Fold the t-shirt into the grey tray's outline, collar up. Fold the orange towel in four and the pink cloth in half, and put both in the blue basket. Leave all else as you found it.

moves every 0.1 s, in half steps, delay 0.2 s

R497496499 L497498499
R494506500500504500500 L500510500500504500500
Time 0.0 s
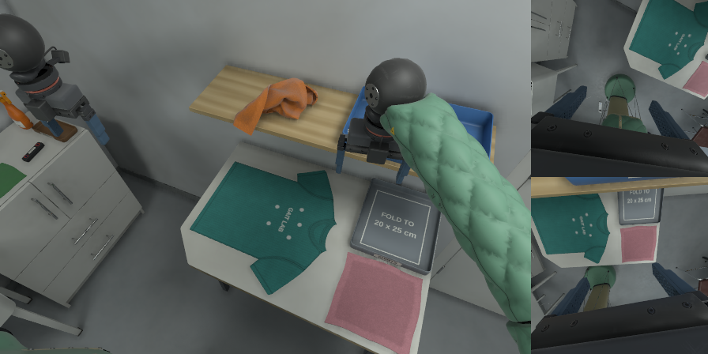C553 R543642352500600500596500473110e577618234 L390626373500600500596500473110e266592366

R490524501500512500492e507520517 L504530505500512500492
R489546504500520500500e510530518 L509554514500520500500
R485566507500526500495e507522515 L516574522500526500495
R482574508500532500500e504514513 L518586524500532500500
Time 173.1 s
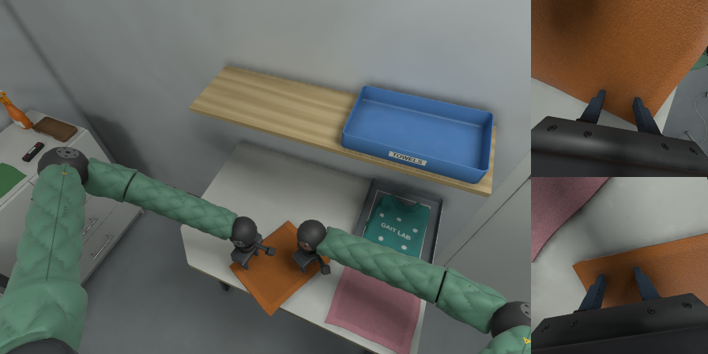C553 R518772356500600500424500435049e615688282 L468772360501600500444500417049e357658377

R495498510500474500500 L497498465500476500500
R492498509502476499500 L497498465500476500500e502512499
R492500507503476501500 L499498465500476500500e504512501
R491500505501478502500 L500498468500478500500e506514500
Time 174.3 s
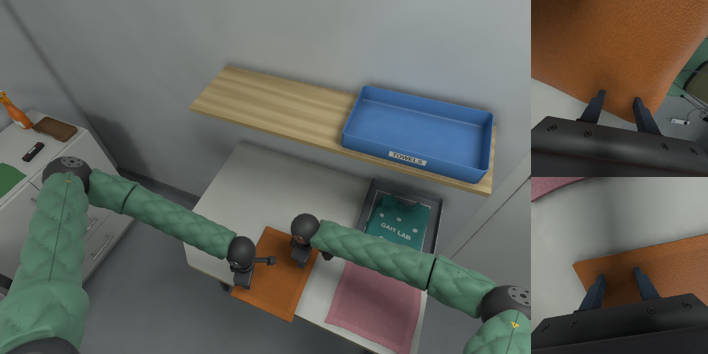C553 R514772361500600500457500410049e611684289 L467772345500600500481500402049e356665375

hold
R501492497500500500504 L501492496500500500504
R498474494 L498474494
R494460483503500501508 L496458489502502499509
R485456459506500500500 L491456478505504496500
R477466434512500498500e517490486 L485468473510508493500
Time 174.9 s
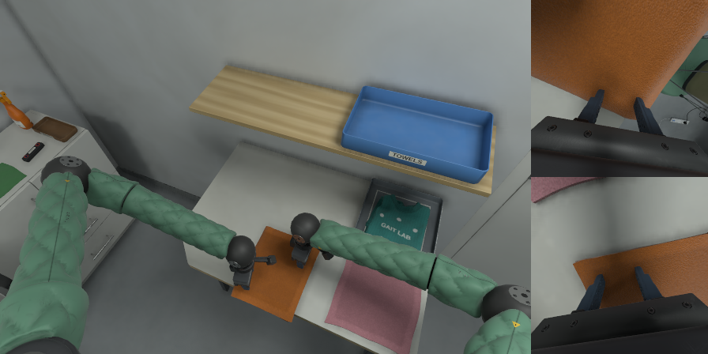C553 R514771361500600499457500410053e612683289 L466770344500600500481500402053e355664375

R472480421520500496500 L482482476515512489500
R470490415524498496503 L483492480520514485503
R470496413526498496500 L484496484522516484500
R472496414528498495500 L486496483524516484500e467506481
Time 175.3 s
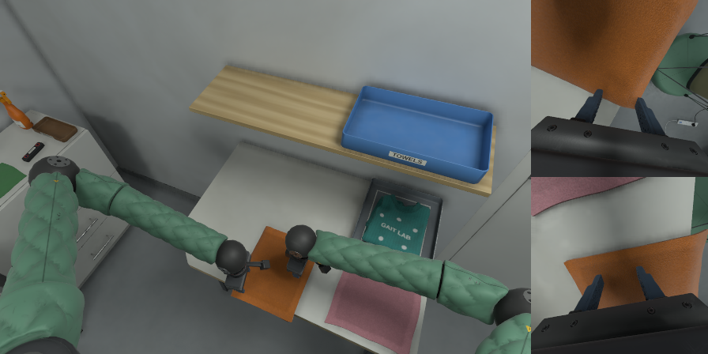C553 R509763349502600509457509410058e616681285 L463763340506600507476508403058e349662372

R473496416529498493500 L487494485526514483500
R475496424529498493500 L487494487527514485503
R475496430529498493500 L487496487527514487500
R481494441529498491505 L492494488527510487503
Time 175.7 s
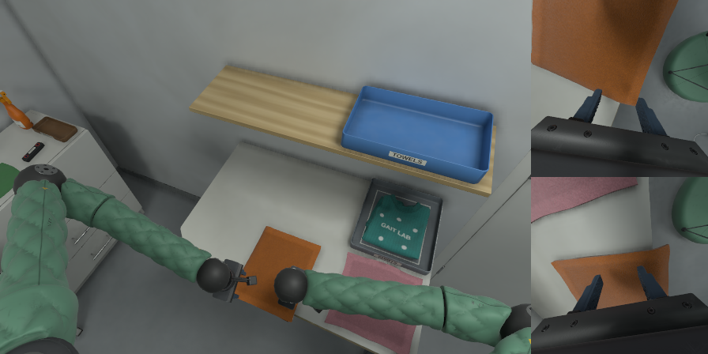C553 R504763333505596527459527413061e618686280 L460763337518596521468526409061e341664367

R486496456524498490500e483520507 L494496489525506488500
R486496469522500491500e473472553 L494496489524504490500
R486500477521500493509e453408608 L495500491520504491504
R489508487515498495500e428362641 L496508493517502493500
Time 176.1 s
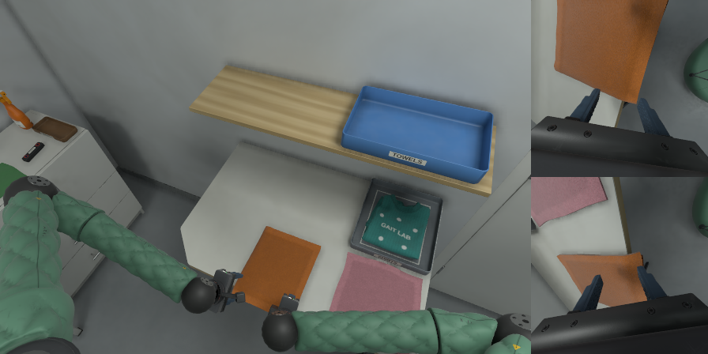C553 R499762318510587548463548420061e615694278 L458762335530587538464547419067e335669362

R499516492510500493500e408358639 L498516494513500494500
R504516492510502493500e389374624 L500516494513500494500
R504518494510502493503e380398604 L499516492513500494503
R505520496510500493500e385424581 L499520492513500494500
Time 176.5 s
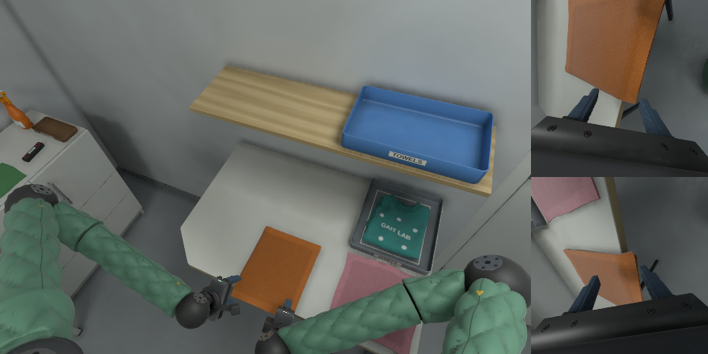C553 R496764314514578561466561429071e600670305 L457764334537578550466561429071e334675360

R506520498511500494500e403450558 L500520494511500494500
Re448476527 L501510496
R501502497
hold
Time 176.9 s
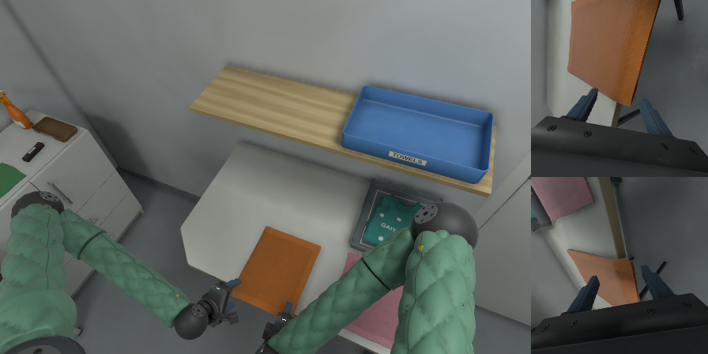C553 R497769314518572567469569435074e575654323 L456769333541572557469569434074e335680358

hold
R501514504500500500503e487496506 L503514503500500500503
R504528511499500498504e478498509 L506530511500500500504
R509526520e495496504 L509528522
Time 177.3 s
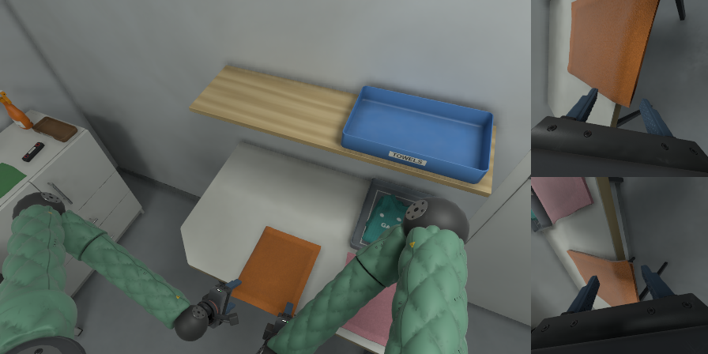C553 R497769314518572567469569435074e573653324 L457769333541572557469569435074e335681358

R515516527498502501500e513490496 L516514529
R519508534e517482494 L519506532
R518500530500500500487 L517500528500500500487
R509492514 L509492514
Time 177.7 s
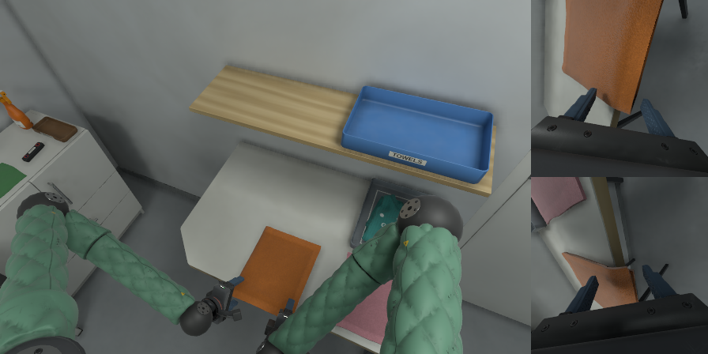C553 R498774318519572567470569434078e572653325 L458774337541572557470569435078e337682359

R501486496502500499474 L499486498503500501474
R496486489 L494486489
R496486487501498502488 L496486487500500500488e499490503
R496488489 L498488488
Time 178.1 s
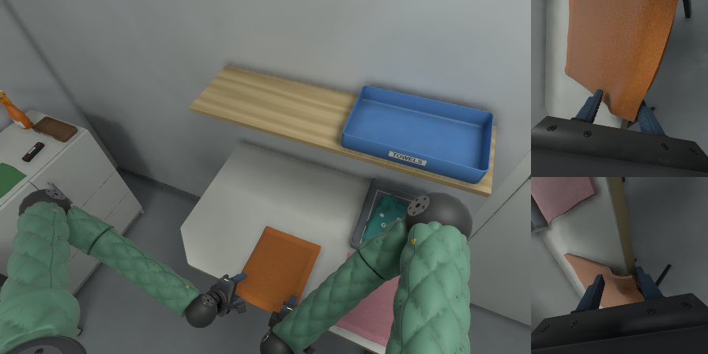C553 R501774323519572567469569435052e573650325 L461774341540571557469569435052e338681360

R498490488500500500487 L498490488500500500490
R496494489e493496504 L496494487500500500490
R496496489500500500487 L496496487500500500490
R496500489 L496500489500500500490
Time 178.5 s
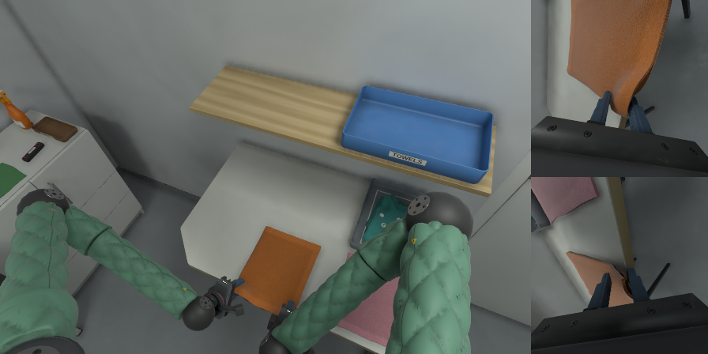C553 R500772321518572567469569435030e573649325 L460772340540571557469569435031e337680360

R496504489500500500493 L496502489500500500490
R497504490500500500493 L497502490500500500490
R498502492 L498502494500500500490
L499500496500500500490
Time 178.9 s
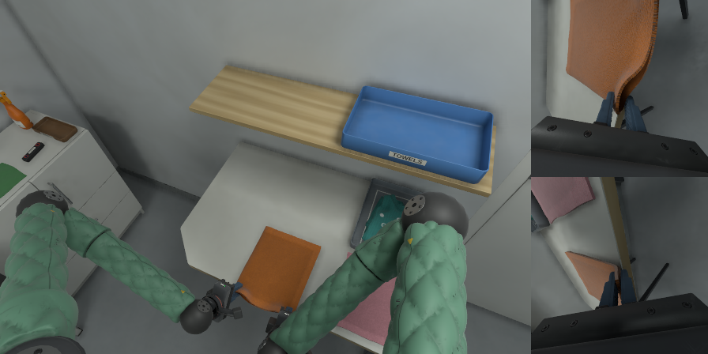C553 R499772319518572567469569434006e572650325 L459772337541572557469569435020e336681359

R501500496 L501500496500500500494
L501498497502500499495
L501498497503500501495
hold
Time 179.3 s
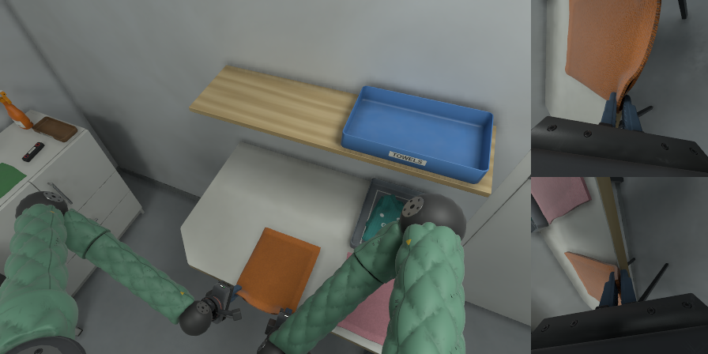C553 R498773318518572567469569434006e572651325 L458773336541572557469569435011e336681359

L501498497
hold
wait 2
R502490499494500502500 L499488498492500502500
R502480499487500506500 L499478498485500507500
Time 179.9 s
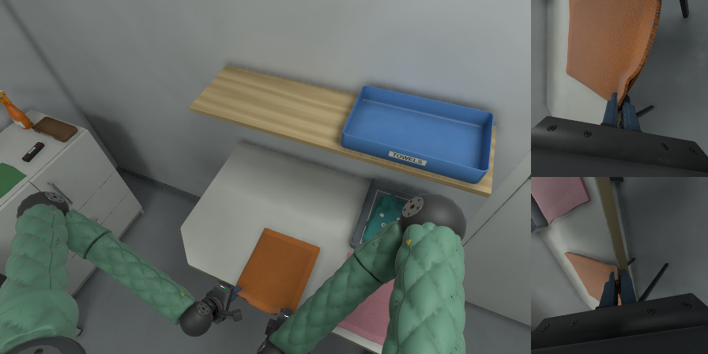C553 R498773318518572567469569434006e572652325 L458773336540571558469570435008e337682359

R501468497480500511500 L501468497480500511500e499454517
R501460496475500512500e562444472 L501460496475500512500e500444519
R501454496473500513500e583458457 L501454497471500514500
R501454496473500513500e591470450 L501452496471500514500
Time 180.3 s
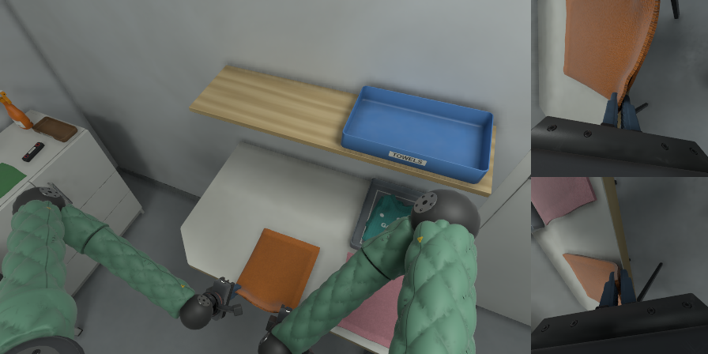C553 R499770318516577562467563430006e577645324 L458770336538576552467564430007e336676361

R501454496473500513500 L501454496473500513500
R499454496471500514500 L500454494471500514500
R496450495471500514500e580486443 L498450494471498514500
R498450494471500516500e577494439 L496448495471498514500
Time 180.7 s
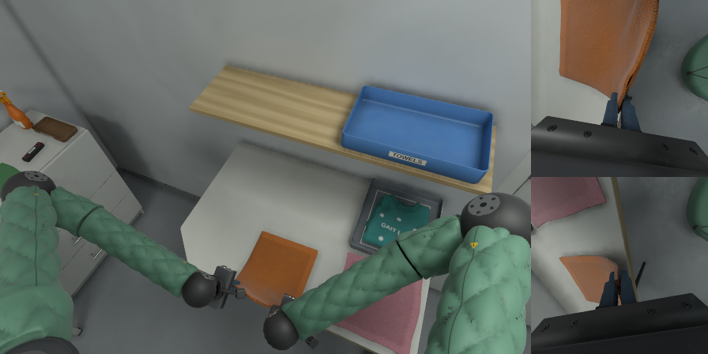C553 R499761317508589545462544419006e593636314 L458761336530589535462544419007e335664364

R502444493471500516500 L502442493471500514500
R499436496473500513500 L500436494471500514500
R496436495475500512500 L496438495473500513500
R499438496476500512500e517440474 L499438496476500512500e507454508
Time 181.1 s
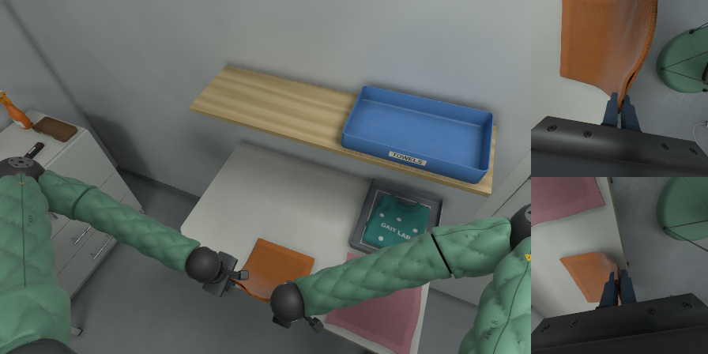C553 R498748317497598522458518411006e606628304 L458748335519597512459519411007e335652366

R499446496482500510500e512450479 L501446496482500510500e507462510
R501462496487500506500 L503462495487500506500e510478505
R503480497 L501478496
R501492497498500501500
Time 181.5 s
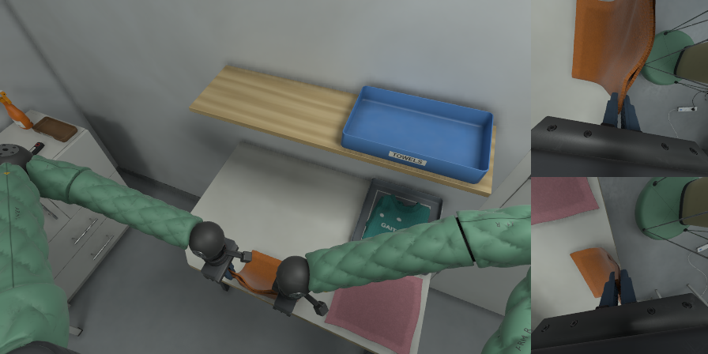C553 R498735317489599505457500410006e609614299 L457735335511599495458500409007e335643367

hold
L501498497499502503500
hold
L501498497500500500500
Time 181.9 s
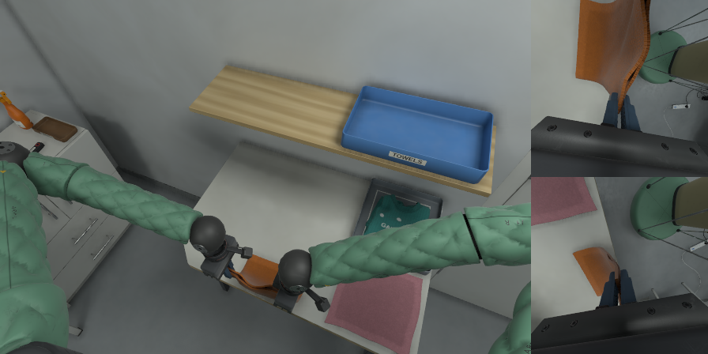C553 R498733316487599502457496410006e610612298 L457733335510599492458497409007e335641367

hold
L501498496
R501498496
R503500495
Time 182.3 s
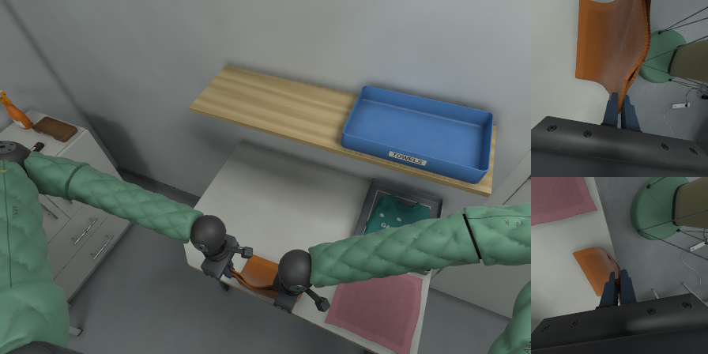C553 R498733316487599502457496410006e610612298 L458733335510599492457497410007e336641367

hold
hold
hold
hold
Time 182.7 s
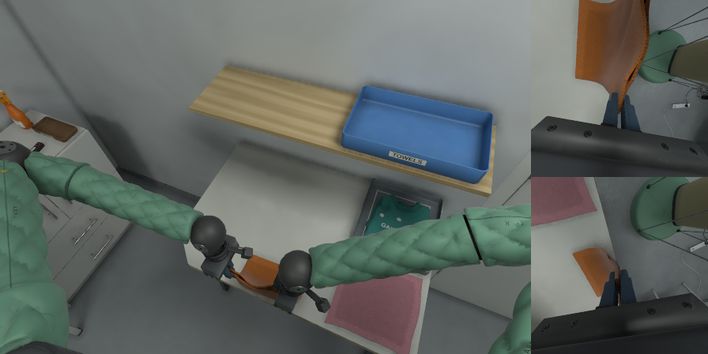C553 R498733316487599502457496410006e610612298 L458733335510599492457497410007e336641367

R501496496
R499490492496500501500 L498494494496500501500
R496486489494500502500 L495488491494500502500
R496484487495500504500 L495486491495500504500
R496486487495500504500 L496490493493500504500
R503498497492500502500 L503500501493500504500
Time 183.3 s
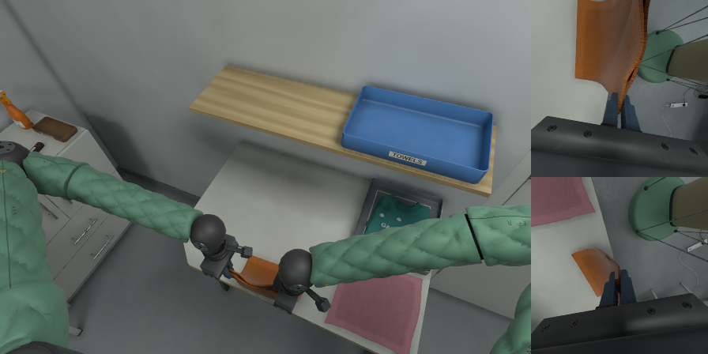C553 R498732315487599500457494410006e610612297 L457732335509599490457495410007e335641367

R507514510492500502500 L507512510493500504500
R513528521491500505500 L511524520491500505500
R516536529487500506500 L512532525487500506500
R516540531485500507500 L515536527485500507500
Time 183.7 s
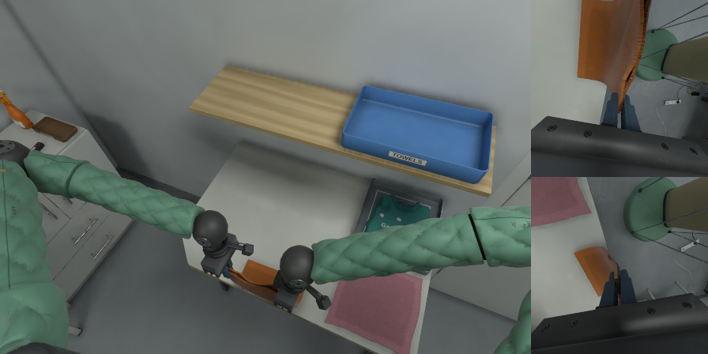C553 R498732315484599495458489410006e612613296 L457732335506599484458488410007e337641368

R516542529485500507500e507546502 L515538527487500506500e537512517
R515540527487500506500e503548503 L515538527487500506500e538510519
R513538527487500506500e505554503 L515538527487500506500
R512540525488500508500e501560504 L515540527485500507500
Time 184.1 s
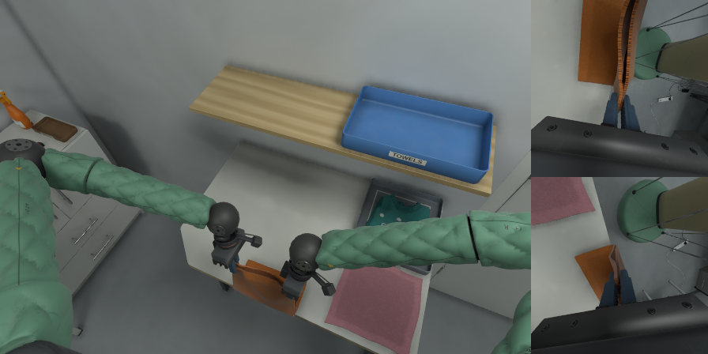C553 R501741322480597484458477412006e614622296 L460741342501597475458478412007e342643371

R514542525488500508500 L512540525485500507500
R514544523487500506500 L511542522487500506500
R512548517485500507500 L509546516485500507500
R509544514487500506500 L509542514487500506500
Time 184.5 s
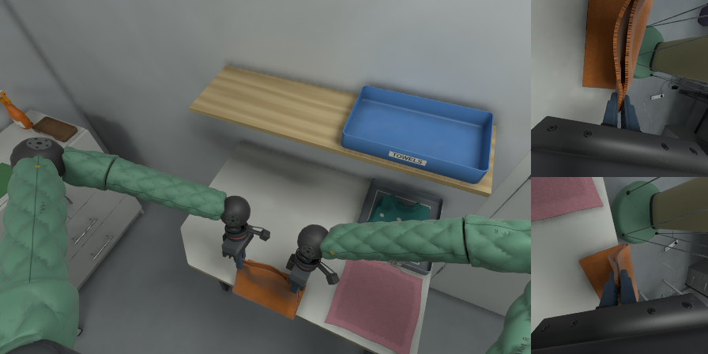C553 R504750329474593475460466415006e615632296 L463750348497593464460466415007e350647375

R506538511489500506500 L507538510489500506500
R504530507493500504500 L504530507493500504500
R503520501494500502500 L503520501495500504500
R502510499 L502510499
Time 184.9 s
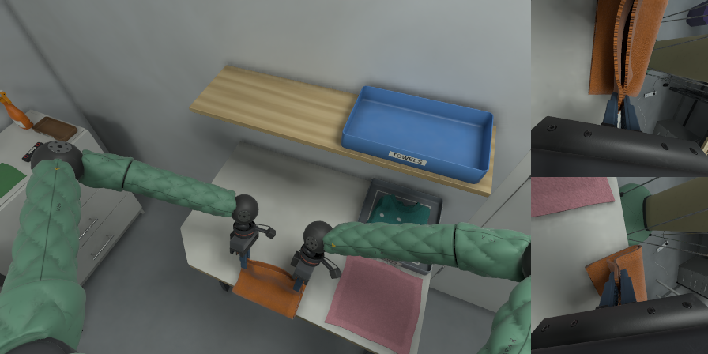C553 R506761333470589465462455419006e614645297 L465761352492589455461456419007e357654377

hold
hold
hold
hold
R499496496 L498494492e508496504
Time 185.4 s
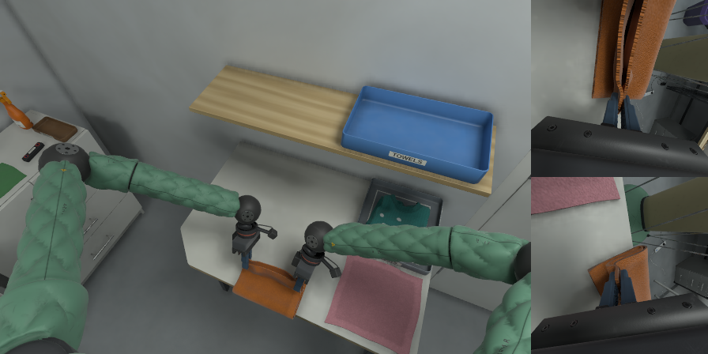C553 R506764334469588463463453420006e614648297 L465764353491588453462453420007e359656378

R498494492 L496492487
R497492490 L495492485
R499494490500500500514 L496494487500500500513
R499494492 L498494492
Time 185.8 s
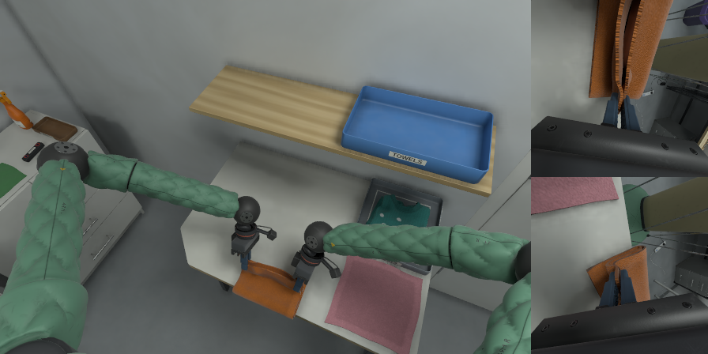C553 R506763333469588463463453420006e614647297 L464763351491588453462453420007e358655378

R499496498500500500526 L501494497500500500526
R500496500
R502496499500500500508 L502494499500500500507
R502494499 L502494499
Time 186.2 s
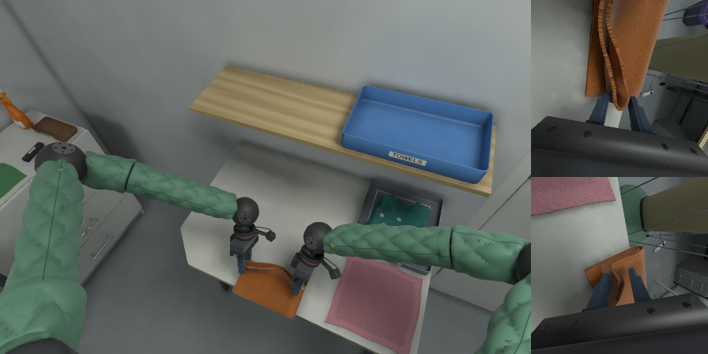C553 R506763332469588463463453420032e614647297 L464763350491588453462453420033e357654377

R502494499
L501496497
hold
hold
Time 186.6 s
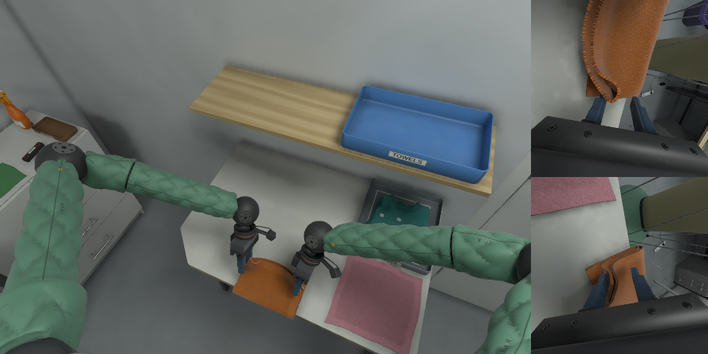C553 R506762333469588463463453420040e614647297 L464762350491588453462453420040e357654377

hold
R504480507502500499500e496488506 L507478508502500499500
R512458519508500498500 L512458519508500498500
R530442528515500493500 L528442529515500495500
R548438526518500490500 L547438529519500494500e523466514
R575448510515500489500 L571448513519502494500e558474523
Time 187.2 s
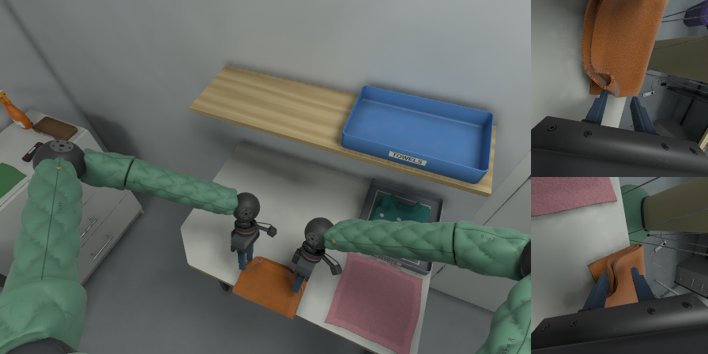C553 R507758335470589465462455419040e614642297 L466758353492589455462456419040e357652377

R593470489513498489500 L587468491516502497500e579490529
R603480475511498490500 L594480480515502500500e596500530
R603486469509498489500 L595486476515502500500e602496528
R599488468507498489500e554498426 L594488472515500500500
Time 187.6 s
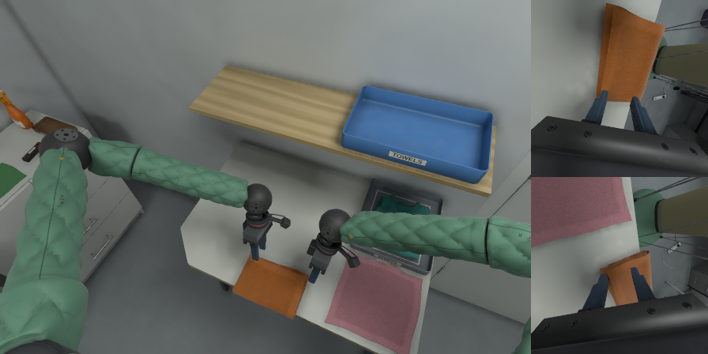C553 R519748338477594474459467415040e622629288 L477748357495594466459467415040e367646381

R596492467510498491500e558520414 L591492469514500498500
R598498466510500491500e552522414 L591496469514502498500
R598500466511500488500e550534408 L593500468514502498500
R598504466511498488500e545530410 L593504470514500498500
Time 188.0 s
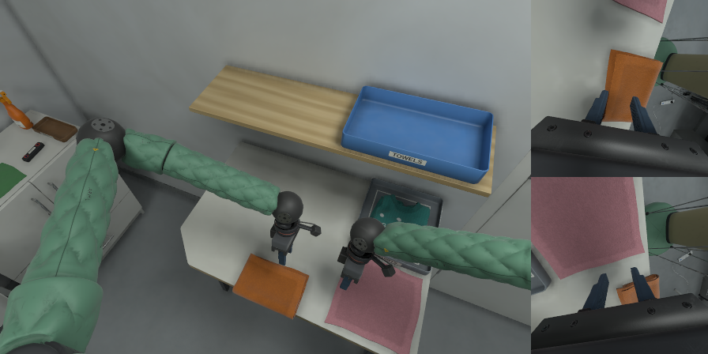C553 R544746331485597482459477412040e635626270 L500746351496597478459478412040e388644387

R596508467511498490500e539520412 L593508470513500496500
R596512467511500490500e535534407 L591512469515500495500
R592516466510500491500e531536408 L586516468513500496500
R582518467508500491500e521520428 L578518469511500496500
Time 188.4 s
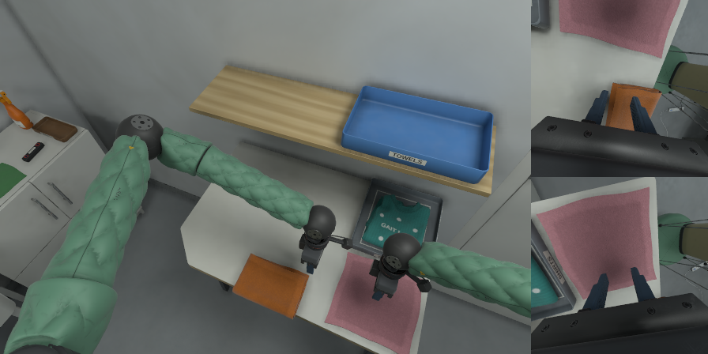C553 R567747324492599491458488410040e645631248 L522747344497599488458488410040e412645388

R569516472508500493500 L567516472511500496500
R551514477506500494500 L550514480510500497500
R536510482e509522468 L535510485
R516504491501500497500 L517504493
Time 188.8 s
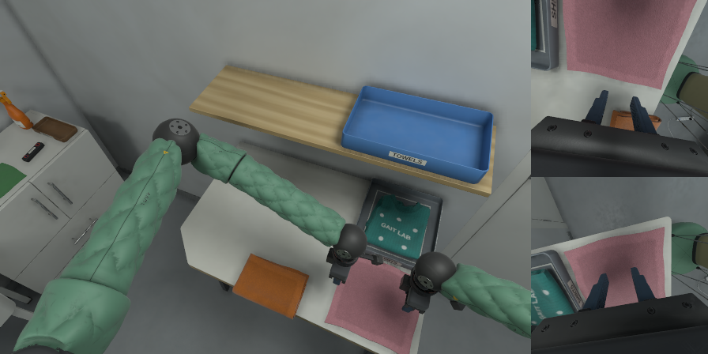C553 R586752317498600498457497410040e651636228 L540751337499600497458497410040e433648386

L503500495
L496496499502500499500
hold
hold
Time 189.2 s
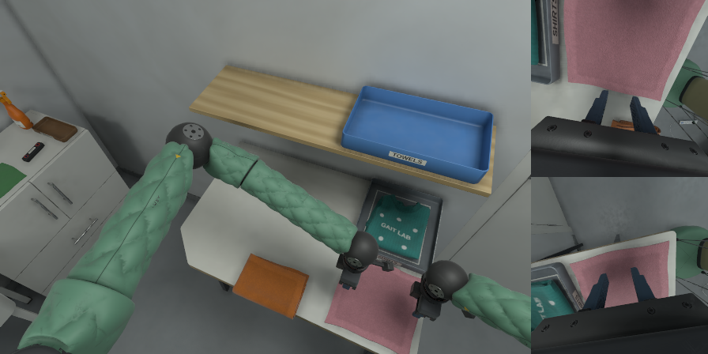C553 R591753315500600499457499410040e652638222 L545753335500600499458499409040e439650384

hold
hold
R496496501 L496498499
L494498500
hold
